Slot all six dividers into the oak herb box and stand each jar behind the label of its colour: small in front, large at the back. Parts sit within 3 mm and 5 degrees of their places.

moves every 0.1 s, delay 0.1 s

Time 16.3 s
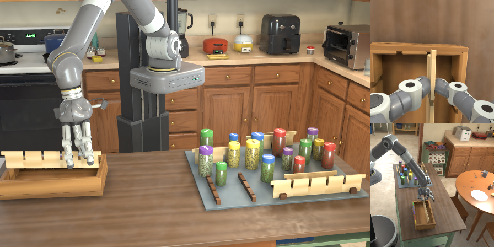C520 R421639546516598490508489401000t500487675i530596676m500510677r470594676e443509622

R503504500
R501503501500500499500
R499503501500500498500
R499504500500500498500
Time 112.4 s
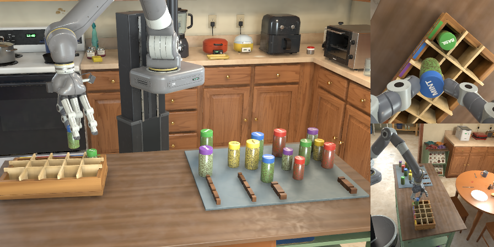C520 R407623563503600497565496424026t500473675i530595676m500523678r470595677e462500626

R501500500500501500500
hold
hold
R500505501
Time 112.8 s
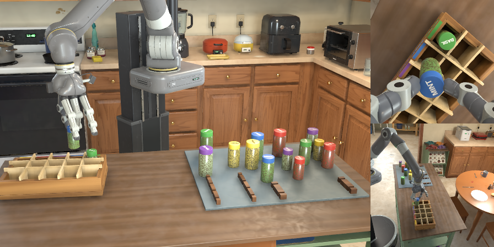C520 R407623563503600497564496424026t500473675i530595676m500523678r470595677e462500625

R501511501
R501516501499500500500
R500518500
R499518500
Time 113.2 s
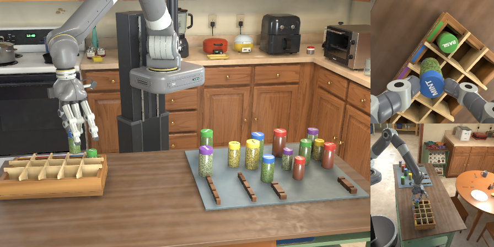C520 R407628563503600496564495424026t500473675i530595676m500523678r470595677e462501624

R500518500
R501521501
R500524500
R500523500
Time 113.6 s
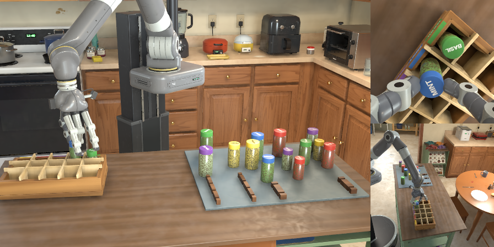C520 R407637563503600496564495424027t500473675i530595676m500523678r470595677e460505620

R500518500
R500511501
R500506501
hold
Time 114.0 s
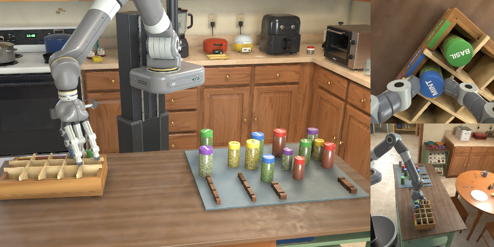C520 R407645563503600496564495424026t500473675i530595676m500523678r470595677e458509617

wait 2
Rt500511497i500499500m500482494
Rt500504499m500494498
Rt500499500i500501500m500501500
Rt500498500i500501500m500502500
Rt500497500m500503500
Rt500496500m500503500
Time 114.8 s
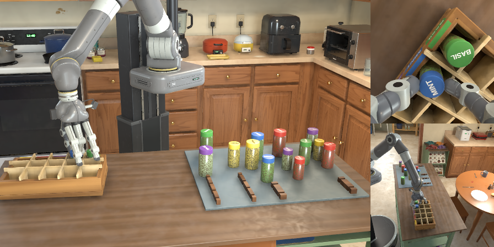C520 R407645563503600496564495424031t500471676i530596676m500526678r470595677e458509616

Rt500493500i500514492m500507500r500515492
Rt500496500i500517490r500517491
Rt500497500i500516490r500517490
Rt500497501i500516489r500514490
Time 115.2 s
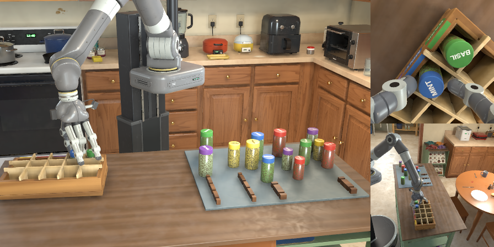C520 R407645563503600496564495424041t500467675i530609669m500532678r470609670e458509616

Ri500513490r500511492
Rt500496501i500510492r500510491
R500499500
R499491500i500504496r500505496
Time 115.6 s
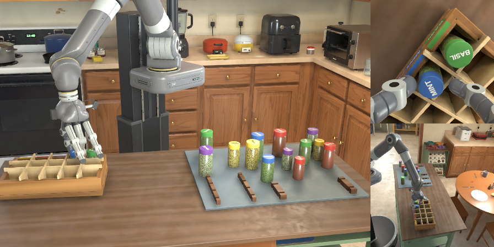C520 R407645563503600496564495424043t500467676i530621660m500533678r470620661e458509616

R501483501r500505496
R510479501t500499500
R522479501t500501500i500504496r500503497
R538481501e527484514
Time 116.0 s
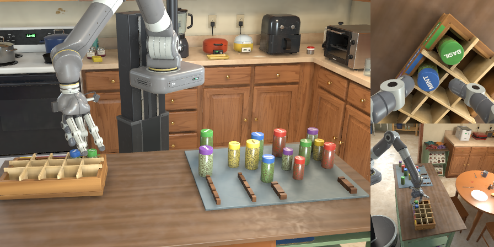C520 R410637564503600495564495424045t500464676i530621660m500533678r470624658e460505620

R553485503
R561490503
R563494503
R564496503
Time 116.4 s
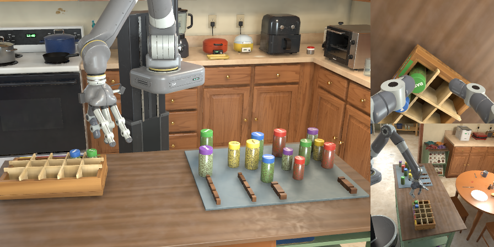C520 R434632565503600495564495424045t500465676i530621660m500533678r470625657e472497627

R565498503
R564499504501499500500
R564499504
R564499503
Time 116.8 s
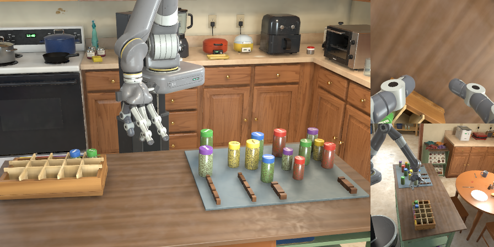C520 R463631567502600496565496424045t500465676i530621660m500533678r470625657e484493635

R564499503
R564499503
R564499503e526501509
R564499503
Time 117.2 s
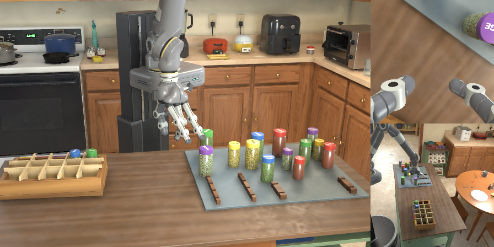C520 R491630568502600496565496424045t500465676i530621660m500533678r470625657e495492641

R565499503
R564500504
R563499503500500499500
R564499503
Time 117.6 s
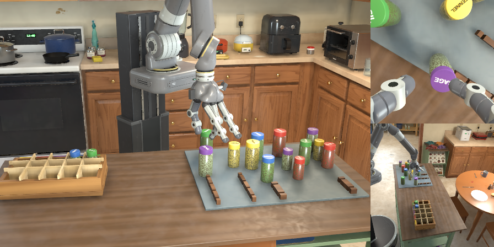C520 R520630570502600496565496424045t500465676i530621660m500533678r470625657e507494644

R564499504
R564500504
R564500503
R564500503
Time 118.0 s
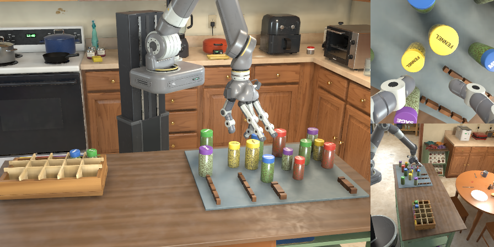C520 R549630572502600497565496424045t500465676i530621660m500533678r470625657e518498646

R563501503e530519503
R560503503e530520503
R555504503
R543505502
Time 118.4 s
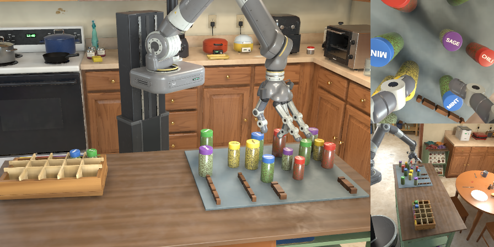C520 R577630573502600497565496424045t500465676i530621660m500533678r470625657e532506647

R530506501
R517506501
R508505500
R503503500
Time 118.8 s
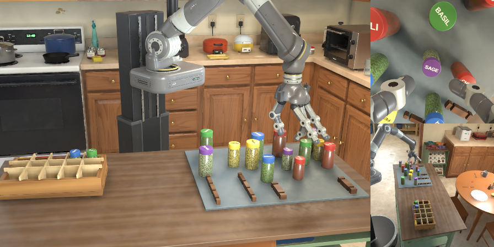C520 R589633574502600497565496424045t500465676i530621660m500533678r470625657e539513647

R500501500
hold
hold
R500508500
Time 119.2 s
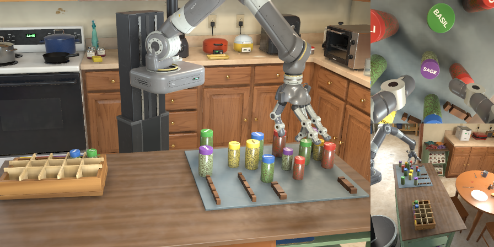C520 R589634574503600496565495424045t500465676i530621660m500533678r470625657e539513647

R500517500
R500524499
R499526499
R499522500
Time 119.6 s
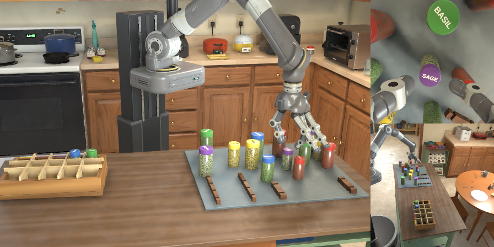C520 R589642574503600497565496424045t500465676i530621660m500533678r470625657e541516645

R500514500
R500506500
hold
hold
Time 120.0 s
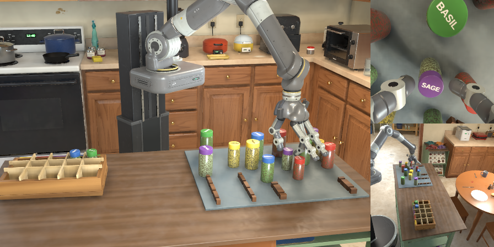C520 R589647574503600496565495424045t500465676i530621660m500533678r470625657e543520643

hold
Rt500505500i500503497m500495500
Rt500506500
Rt500506500m500495500
Rt500506500m500495500
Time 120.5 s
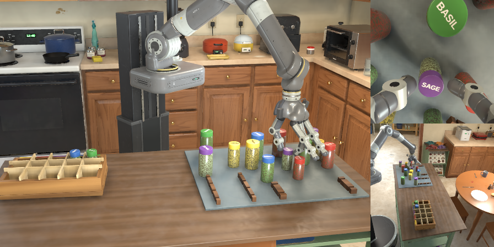C520 R589647574503600496565495424038t500468676i530621660m500530678r470625657e543520643

Rt500506500m500495500
Rt500506500m500495500
Rt500503499m500495499
Rt500508497i500501499m500486495r500495504
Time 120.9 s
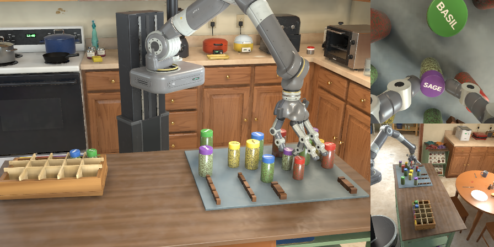C520 R589647574503600496565495424030t500473677i530620661m500526679r470625657e543520643

Rt500513494i500497502m500478491r500493506
Rt500515494i500494505m500476490r500493506
R500498500t500516494i500494505m500476491r500492506
R500490500i500495503r500492506
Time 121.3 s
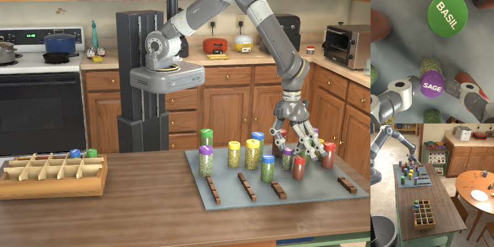C520 R589647574503600496565495424027t500474676i530615666m500524678r470619662e543520643

R500479500i500496503r500492506
R498466500i500496502r500492505
R495456500i500495503r500492505
R481454499i500497502r500492505
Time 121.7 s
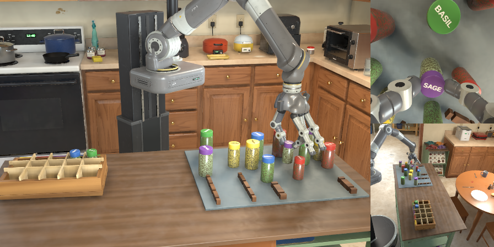C520 R589638574503600496565495424027t500474675i530609669m500524678r470610669e540515645

R465459498i500495503r500492505
R449468497
R439477497i500498501e468474508
R433485496i500498501e469478507
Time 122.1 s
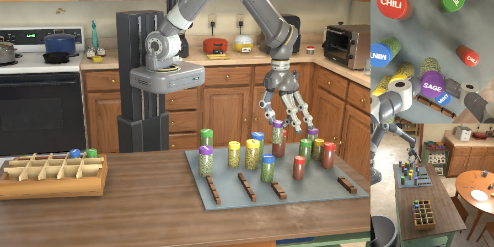C520 R575620573504600496565494424027t500474675i530603673m500524678r470600674e528502649

R433491497
R432496496
R431498496i500498501
R432499496
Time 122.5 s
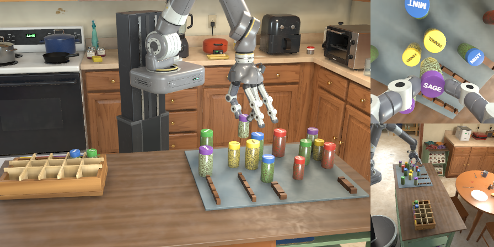C520 R545616571504600496565494424027t500474675i530602673m500524678r470599675e513493652

R432498496
R432498497
R432499496i500498501
R433499496
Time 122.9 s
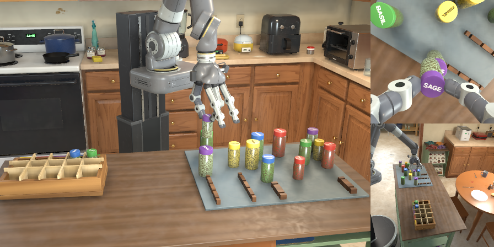C520 R514615569504600496565495424027t500474675i530601674m500524678r470599675e501488652

R433499496
R432499497
R432499497
R433498496
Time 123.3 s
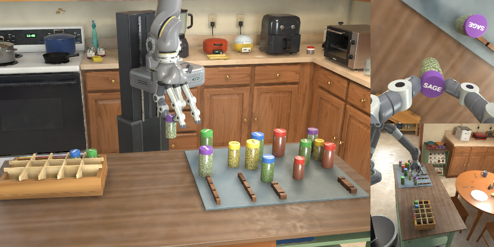C520 R484615567504600496565495424027t500474675i530599675m500524678r470599675e491487649

R433498496
R433499497
R432499496e485508480
R433499496e484510478
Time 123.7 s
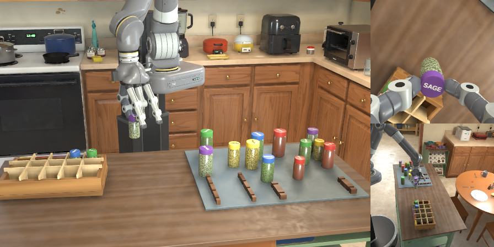C520 R454614566503600496565495424027t500474675i530599675m500524678r470599675e483489643

R433500496
R432501497
R432503497
R435506497
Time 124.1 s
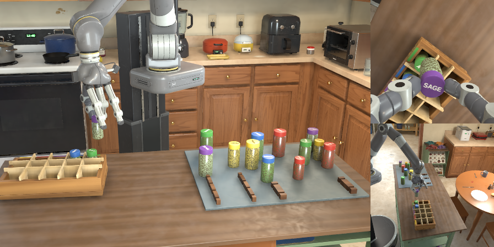C520 R423614564504600497565495424027t500474675i530599675m500524678r470599675e474494632

R440508497
R454511497
R469513498
R484512499
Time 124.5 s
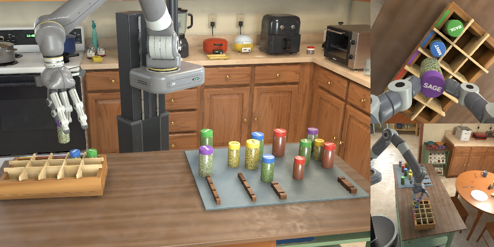C520 R398618562504600497565495424027t500474675i530599675m500524678r470599675e460503622

R494509500
R499505500
hold
hold
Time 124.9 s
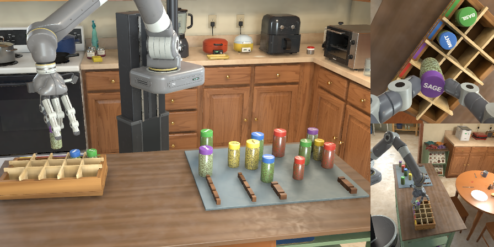C520 R393622562503600497565495424027t500474675i530599675m500524678r470599675e457506620

hold
R500505501499500500500
R499511502498500499500
R499516502
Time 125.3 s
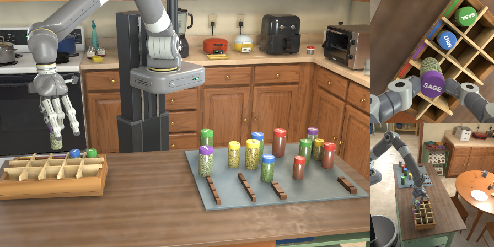C520 R393623562503600496565495424027t500474675i530599675m500524678r470599675e457506620

R500518500
R500518500
R500518500499500500500e498508492
R500521501
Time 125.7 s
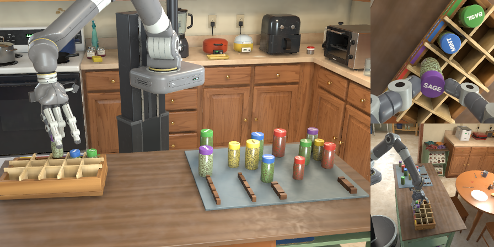C520 R393631562504600495565493424027t500474675i530599675m500524678r470599675e455508618

R501525500
R501523500
R500518501
R500511501
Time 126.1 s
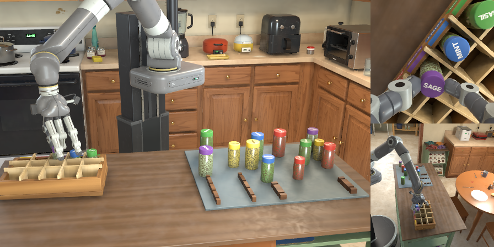C520 R393641562504600494565493424027t500474675i530599675m500524678r470599675e453513614

R500506500
R500502500
hold
hold
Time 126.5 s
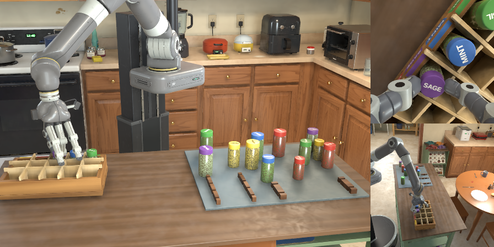C520 R393645562504600494565493424027t500474675i530599675m500524678r470599675e452514612

R500500500t500508498m500488496
Rt500501500m500499500
Rt500498500m500501500
Rt500497500m500502500
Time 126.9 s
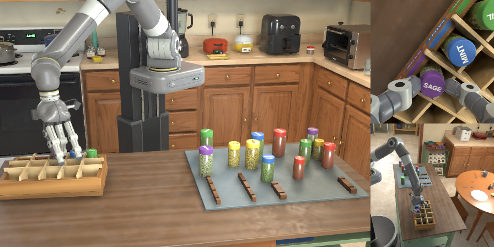C520 R393645562504600494565493424029t500473676i530599675m500526678r470599675e452514613

Rt500496500m500503500
Rt500493500i500507496m500506500r500507496
Ri500515491r500514491
Rt500494500i500516490r500519487
